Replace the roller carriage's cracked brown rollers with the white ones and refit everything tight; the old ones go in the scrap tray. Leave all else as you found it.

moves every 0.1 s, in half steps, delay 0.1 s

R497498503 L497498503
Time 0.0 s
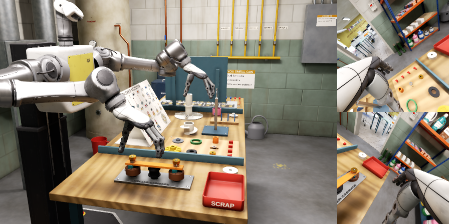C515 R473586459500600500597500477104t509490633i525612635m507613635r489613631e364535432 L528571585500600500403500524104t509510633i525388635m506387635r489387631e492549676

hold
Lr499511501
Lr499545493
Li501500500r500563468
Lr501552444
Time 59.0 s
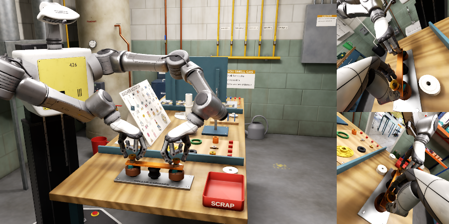C515 R459612509499600501596501471033t515526634i525574635m507575635r489544568e378529453 L501612499500600499599501515033t514474634i526425635m507424635r489457568e505535580

R500498506497608500500t501504500i500497500m500496500e585528557 L496496499503608497500t501496500i500503500m500503500
R499502504497608500500i500495500m500495500r500500501 L493498498503608497500t501495500i500504500m500505500
R500498503497582500500t501504500i500495500m500495500e561524549 L493496498503580497500i500504500m500508500
Rt500503501i500495500m500495500 L494496500503538497500t501496500i500504500m500505500
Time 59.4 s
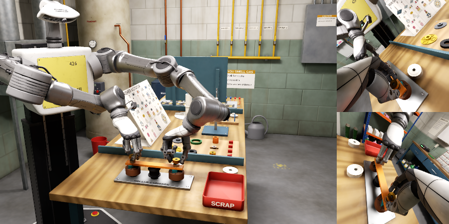C515 R460612509500600501549501413025t515529634i525571635m507571635r489543571e393535462 L501612499499600499582500443026t515470634i526428635m507428635r489457571e493539559

Rt500503501i500496500m500496500 Li500504500m500505500
R500498503499498501500t500500499i500499500m500499500 L497496503501498499500t500501500i499500500m499500500
R497500503499472501500t501510497i499496499m500495498r500500499 L497498503501470499500t500493498i499503499m499504498r500500499
R497500503500430500500t502519494i499491497m500490496r500500497e455480462 L497498503500430497500t501484495i499507497m500508496r500500497
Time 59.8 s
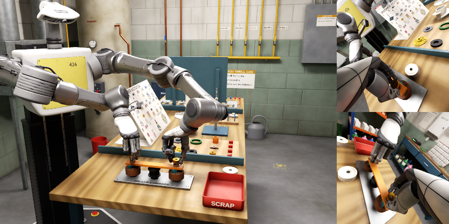C515 R460612509500600500544500410022t515530634i526568636m507569636r489543571e397536465 L501612499499600500578500438023t515470634i526430635m507431635r489457571e489540555

R499498501501402499500t502524492i498488496m499487494 L499498504499402499500t502477492i499511496m500511495
R496498501501392499500t502523492r500500497e419474445 L497498506499392501500t502477492i498511497r500500497e563484597
R494498500500390500500t502524492i498488496m500486494r500500497 L497496506499390501500t502477492i498511497m499510496r500500497
R496498499501390499500t502524492r500500497e427464459 L497496506499390501500t502477493r500500497
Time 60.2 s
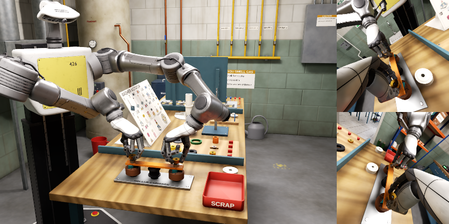C515 R460612509499600499591501458018t516533633i525566635m505567635r489543568e385531457 L501612499501600500600499502018t516467633i525431635m507434634r489456568e500537569

R497498500503390500500t502523492m501489496r500500497 L496496504499390501500t502477493r500500497
R496498504503390500500t502524491r500501497 L494496506497390503500t502477492m500508497r500499497
R496498510503390500500t502524492i498485495m500492497r500501497e530394537 L494496506496390501500t502476492r500499497
R496498510504390499500t501523492r500501497 L494496506497390500500t502476491r500499497
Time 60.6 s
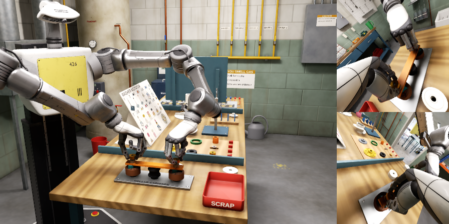C515 R460613508499600499594501535017t516533633i525569636m506564634r489544563e375521452 L501612499501600501569499572018t516467634i525432635m506434634r489456564e509529591

R498496507504392499500t501524492r500501498e618362631 L491496503497392500500t502477492r500499498
R500494503503394500500t501524492i498488496e619416632 L489498500499392501500t501477492
R500490494499418501500t502525492i499493498r500502499e582470588 L490494501497420500500t501477492r500498499
R497488494500458503500t502524492m500493496e536496537 L492488500497460500500t502477492m500509496
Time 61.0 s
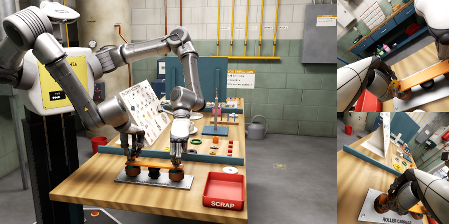C515 R460612509501600500544499590018t515531634i526565635m506565635r489545561e393496472 L501612499500600501500499600018t516467634i525432635m506434634r489455561e507510593

R496486499t501521493m500494497e508500509 L492486500t502477492
Rt500516495i498491497e506502503 Lt502477492
Rt500513496m500494497 Lt502477492
Rt500513496 Lt502477492
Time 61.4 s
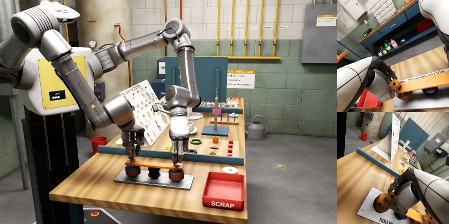C515 R459610509500600500534500594018t516533634i527567636m506567635r489547560e397495476 L501611499500600499490501600018t516467634i525431635m506434634r489453560e502501588

Rt500516495m500493497 Lt502477492m500510496
Rt501520494i497489496m500491497 Lt502477492
Rt501522493i497488496m500490496 Lt502477492
R494500500t501523493 Lt502477492
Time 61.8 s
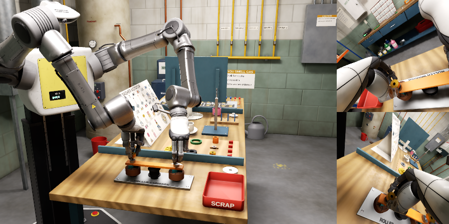C515 R460611509500600500534500594018t516532634i526567636m506566635r489547560e397495476 L501611499500600500490500600018t516467634i525432635m506434634r489453560e502501588

Rt501523492i497487495 Lt502477492
Rt501523492 Lt502477492
Rt501523492 Lt502477492
Rt501523491i498486495 Lt502477492
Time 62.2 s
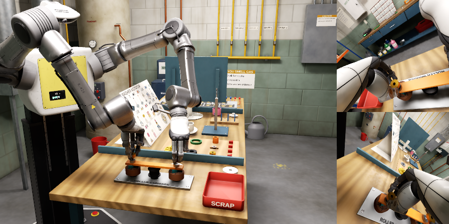C515 R459611509500600500534500594018t516533634i526567635m506566635r489547560e397495476 L501611499500600500490500600018t516467634i525432635m506434634r489453560e502501588

R497496500t501522493i498487496 L492496500t502479493m500509497
R497488500t500519494i498489497m500491497 L492486500t502482494i499509497m500507497
R496480501t500517495m500492497e500494494 L493474501t501483495
R496466501t500516495i497490496m500493497e493488490 L493456501500502500500t501485496i499508498m500506498
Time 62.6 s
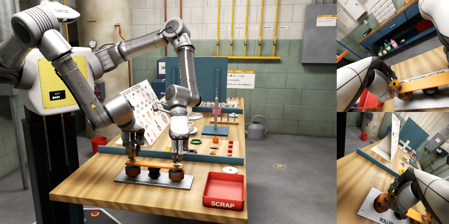C515 R459610509500600500534500594018t516533634i526567636m507567636r489547560e396495476 L501610499500600500490500600018t516467634i526432635m506434634r489453560e502500588

R496458501500502500500t500515496e486484491 L491450503500504500500t501486496i499507498
R493464504500506500500t500515496i498491497m500494497e482486493 L488464514501512499500t501486496m500505498
R491472511500512500500t500515496e482490490 L484484524501520499500t501487496
R490492521500518500500t500515496m500495498e485502484 L478508532500530500500t501488496
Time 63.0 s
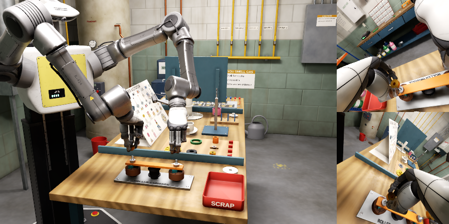C515 R459603510500600500537500593019t515532634i526567635m506566635r489547560e393491474 L499602501501600500497500600018t516467634i526431635m506433635r489453560e502495591

R487514527500524500500t500514496 L474526539499536501500t501488497
R484532532500530500500t500514496 L474536545500540500500t501488497
R481540535500534500500t500514496 L471538545500540500500t501488497i498506498
R478542535500536500500t500514496 L469538543501540501500t501488497
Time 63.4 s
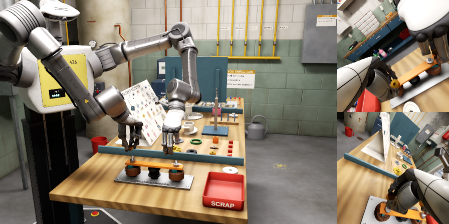C515 R456607515499600500554500584019t516532634i526567635m506567635r489547560e389493470 L494607509501600500523500597019t516467634i526431635m506434635r489453560e508505602

R478542535501534499500t500514496 L469538543501540501500t501488496i499506498
R479544536501534499500t500514496 L469538543500540500500
R479544536499534499500t500513496 L471538545499540501500
R479542536499534499500t499513496 L469536543500540503500
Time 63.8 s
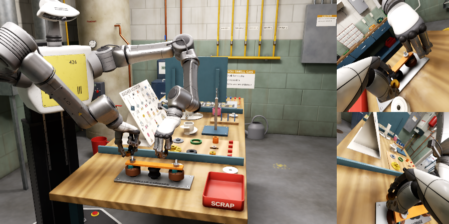C515 R453616523499600500574500568019t516532634i526567635m506567635r489547560e385508460 L488616518501600500550500587019t516467633i526431635m506434635r489453560e512518610

R481542535500534500500t499513496 L469536543501538501500
R482540528501528499500t499514496 L471536539500536500500
R487538521500520497500t499514496 L477536533500530500500
R493536513500512497500t499514496 L485538520501518501500
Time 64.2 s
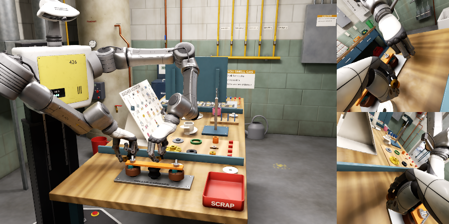C515 R449625529499600500587500550019t516532634i526567635m506567635r489547560e382529455 L483624527500600499572500570019t516467633i526431635m506434635r489453560e513528615

R494534506t499510498i499494499m500497499 L493540510503508500500t501492498i499505499m500504499
R497526500500500500500t500503500i500498500m500499500 L497532503t500498500i500501500m500501500
R497516500t500499500i500500499m500501500 L497518500t500501500i500499500m500499500
Ri500501500 L497506500
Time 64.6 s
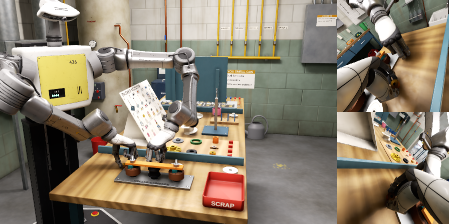C515 R449632530500600500588500547020t515531634i527568636m506567636r489547560e381539455 L482632529500600500576500565020t515468634i526431635m506433635r489453560e513534614

Ri499501500m500501500 Li500499500m500499500
R497498500t500499500i499501500m500501500 Lt500501500i500499500m500499500
Rt500497500i500503500m500503500 L497496500t500503500i500497500m500496500
R497492500t499493499i500509499m500509499r500498503 L497490500t499506500i500494500m500492500r500502503
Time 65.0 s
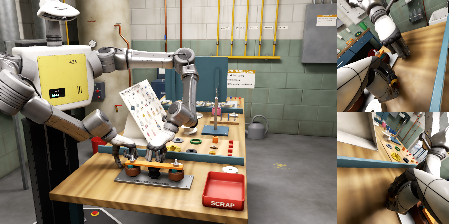C515 R449632531500600500588500547023t515529634i526569636m506569636r489547560e382540455 L482632529500600500575500566023t515470634i526429635m506432635r489453560e513535613

R497482500t499494500m500508500r500497507 L497482500r500501505
R497470500t500497500i500505500r500497507 L497470500m500495500r500501506
R497464500i500501500r500499506 L497466500r500501506
R497470500t500501500r500500504 L497470500r500501505
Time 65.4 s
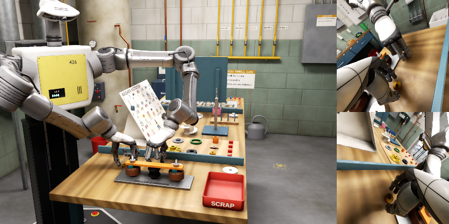C515 R449628530500600500588500547038t514524634i526578635m506577635r489543567e381537455 L482628529500600500575500566035t514475634i526423635m507424635r489455566e513532614

R499480499r500500503 L497480500r500502504
R499490501 L499490501
hold
hold
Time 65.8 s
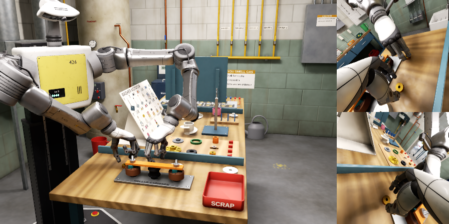C515 R449624530500600500588500547037t514524634i526577635m506577636r489543571e381533454 L482625529500600500575500566036t514475634i526423635m507423635r489457571e513529615

hold
hold
hold
L499498499
L497498497
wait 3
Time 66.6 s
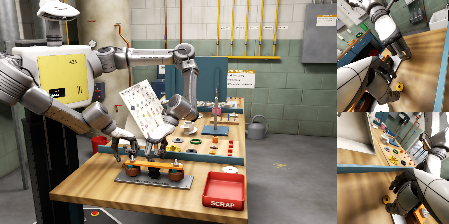C515 R449624531500600500588500547037t514524634i526577635m506577636r489543571e382533454 L482625529500600500575500566036t514475634i526423635m507423635r489457571e513529614

Lt499502501i499497501m500501500
Lt498509502i498488502m499511494
Lt496521502i495476502m499523476
Lt495528499i493471498m500527456
Lt496525497i493478496m501516457
Li495489497
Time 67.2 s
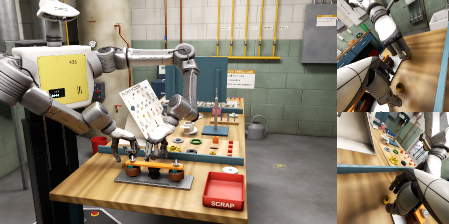C515 R449624531500600500588500547037t514524634i526577635m506577636r489543571e382533454 L482625529500600500575500566056t511496636i521399637m505448608r489457571e513529615

Lm501501490
Lm500500496
hold
Rt500499501i500501501m500499499 Lm500500499
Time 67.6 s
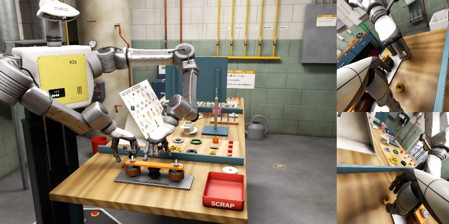C515 R449624531500600500588500547037t514524634i526577635m506577636r489543571e382533454 L482625529500600500575500566074t509510633i516388634m507453581r489457571e513529615

Rt498492502i498510503m500490494
Rt496480502i495522502m499474475
Rt495472499i493529499m500474459
Rt496475497i493523497m500485460
Rm501495476
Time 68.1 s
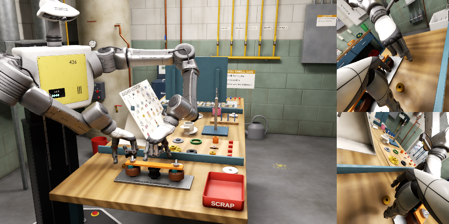C515 R449624531500600500588500547055t511505636i521600638m505552609r489543571e382533454 L482625529500600500575500566074t509510633i516388634m507453581r489457571e513529615

Ri497504498m501499488
Rm500499493
hold
R497498497500502500500t501505500i500492501m500500498 L497492500t501494501i500507501
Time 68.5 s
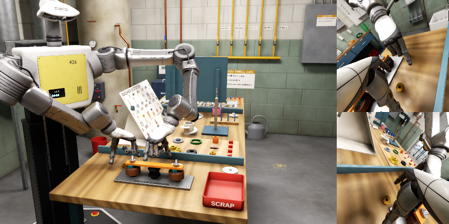C515 R449624531500600500588500547073t509490633i516612634m507547582r489543571e382533454 L482625529500600500575500566074t509510633i516388634m507453581r489457571e513529615

R499494496500504500500t501508501i500489502 L499484499500502500500t501491501i500511501
R502488490500510500500t502510500i500487501 L502474493500508500500t502489501i500512501
R506480483500516500500t502510500i500489499 L507468482500516500500t502489500i500511500
R510474476499522499500t502510498i500489495 L515466469500526500500t502490498i500510496
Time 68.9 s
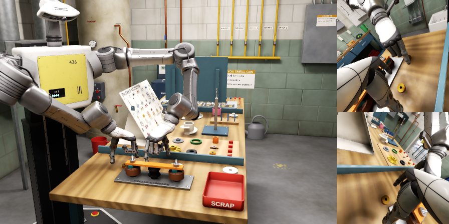C515 R449623530499600500590500544059t510498634i516601636m507547580r489543571e381532454 L482622528500600500577500564059t510501634i516399635m507453581r489457571e513528614

R512470472499528499500t502510495i500490492 L519466462500534500500t502490495i500510492
R512470469500530500500t502510492i500490490 L523468458500538500500t502491492i500510490
R512468469500530500500t502510490i500491493 L522468457500538500500t502491490i500509492
R512468469500530500500t502510493i501491496 L522468457499538499500t502491493i501509496
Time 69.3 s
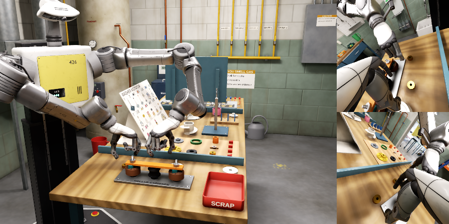C515 R452618524500600500597500526038t513512629i516585627m507547580r489543571e379530453 L487615521500600500589500545038t513487629i516414628m507453581r489457571e512528606

R512468469500530500500t502510497i501497499e496478499 L522468457500538497500t502490496i500504498
R512468469499530499500i500496500e500478503 L523468458501538499500i500503500
R512468469499530499500t499497503i500498499 L522466457501538499500t499504504i500502500
R512468472500530500500t499493501i500499500 L522468457501538499500t499503503i501505499m500500498r500499499
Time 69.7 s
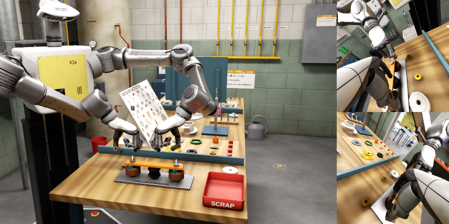C515 R455611517500600500600500504022t515524622i517578623m507547580r489543571e377526452 L492609512500600500598500518023t515476622i517422623m507453581r489457571e510529592

R512468472500528500500t500497499i500499500 L522468457500538497500t499504499i500502500m500500499r500499500
R510474473497526500500t501502498i500500501 L521474461500536497500t501498497r500500501
R507482479497520500500t501504498 L519482465500532497500m500500501
R504496487500514500500t501505499 L515502472501526499500t501496499
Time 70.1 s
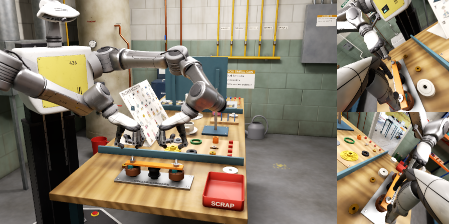C515 R458606511500600500599500484025t515520623i517576623m507547580r489543571e377522453 L497603503500600500600500491025t515480623i517425623m507453579r489456571e503530576

R503512492500508500500i500496499m500500499 L507524482501518499500t500498500i500501500
R501520496500504500500t500500501i500499500m500499500 L503534492t500495499i501505498m500500498r500500498
R499518499t500500501m500499500 L501530499499504499500t500498500i500499500m499500500r500500499
R497512503t500501500i500502500m500500501e504508501 L499518501m500500501
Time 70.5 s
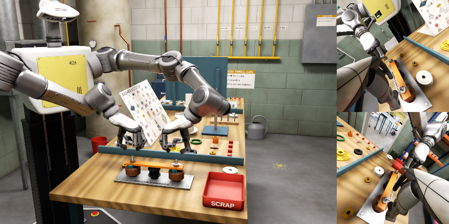C515 R459607508499600501597501476020t515524622i517574623m507547580r489543571e378524453 L500606498500600500597500477020t515476622i517426623m507453580r489457571e498535566

R497504503499500499500 L497508503r500500501
hold
hold
hold
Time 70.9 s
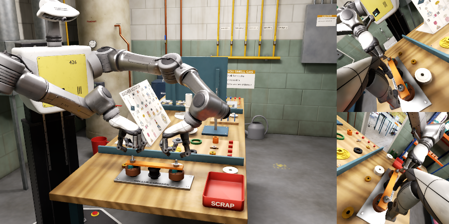C515 R459609508500600500597500476020t515525622i517576623m507547581r489543571e378525453 L500609498500600500597500476020t515475622i517424624m507453581r489457571e497537565

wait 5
R500498503 L499498504
hold
hold
hold
